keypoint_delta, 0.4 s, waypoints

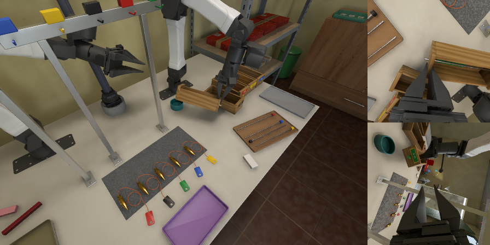R -155 296 536, 94 30 -17, 34 -89 30, 24. L 133 426 504, -17 97 -17, -93 -11 35, 7. Camera 1301, -1 74 67, 100 2 0

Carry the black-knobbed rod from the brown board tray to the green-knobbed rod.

R500500500 L489511435555508563539504561
